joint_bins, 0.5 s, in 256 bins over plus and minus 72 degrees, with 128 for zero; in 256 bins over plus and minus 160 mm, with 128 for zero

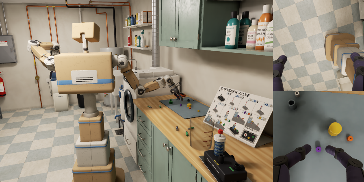R joints 10 22 76 90 8 -80 75, 155 -792 75, 17 -52 -84, -95 -31 0, 29, tips 0 -23 146, 0 22 146. L joints 132 48 -122 106 -84 26 -129, 365 367 276, 0 0 -100, 0 -100 0, 126, tips 0 75 146, 0 -74 147. Torso joints 617. Base. Camera -1624 -347 642, 97 -2 -26, -3 -100 -2

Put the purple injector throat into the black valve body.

129 126 130 122 127 136 127 34 128 131 127 128 124 127 128 128 128 128 128 128 128 255 128 128 128 128 128 128 128 128 128 128
